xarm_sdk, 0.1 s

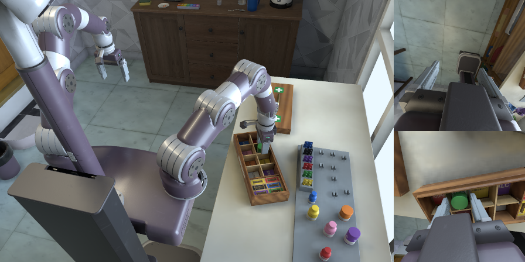R 475 -390 62, 1 0 -100, -93 -38 -1, 52. L 493 244 338, 0 0 -100, 0 -100 0, 94. Base. Camera -395 -399 1045, 66 23 -72, 26 -96 -7
right.set_servo_cartesian([475.0, -390.4, 62.4, -179.4, -0.1, -68.0])
right.set_gripper_position(466)
left.set_servo_cartesian([492.6, 244.0, 337.8, -180.0, 0.1, 0.0])
left.set_gripper_position(850)
base.move(0.0, 0.0, 0.0)

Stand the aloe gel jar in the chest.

right.set_servo_cartesian([474.8, -390.2, 73.2, -179.4, -0.2, -68.0])
left.set_servo_cartesian([492.6, 243.9, 337.9, -180.0, 0.2, 0.0])
base.move(-0.1, 0.0, 0.0)
